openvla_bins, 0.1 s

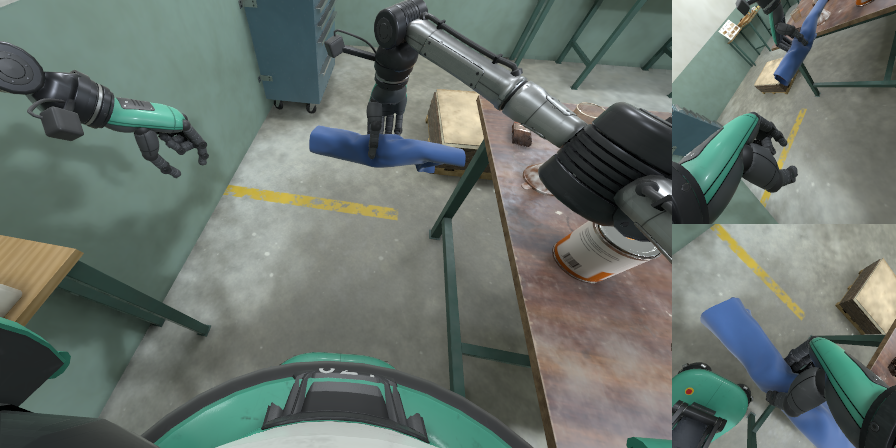R 82 -160 551, -4 93 37, 8 -37 93, 25, tips 20 19 125, 20 62 127, 3 57 127, -12 55 122, -28 52 110. L -275 -110 473, 1 56 83, -76 54 -36, 20, tips 15 -22 124, 16 -72 125, 6 -43 74, -10 -41 66, -21 -39 60. Base. Head 4 52. Camera 526, -1 -55 -83

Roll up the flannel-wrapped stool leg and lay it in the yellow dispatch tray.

128 128 128 128 128 128 28 128 128 128 128 128 128 128 128 128 128 128 128 128 128 128 128 128 128 128 128 128 54 128 128 128 128 128 128 128 128 128 128 128 128 128 128 128 131 128 126 128 128
